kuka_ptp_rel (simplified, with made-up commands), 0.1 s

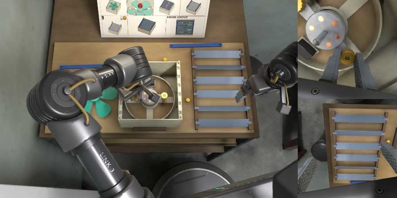R joints 151 16 -121 132 -43 36 -155, 355 -127 256, 0 0 -100, 0 100 0, 110. L joints 117 24 -130 110 -56 14 -166, 502 211 74, 0 0 -100, -37 93 0, 24. Torso joints 725. Base. Camera 168 260 1045, 30 -9 -95, -25 -97 1

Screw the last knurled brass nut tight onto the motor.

L: PTP_REL {A1 -0.02, A2 -0.01, A3 0.00, A4 -0.06, A5 0.00, A6 0.06, A7 -0.07}
L: GRIP(33.5)
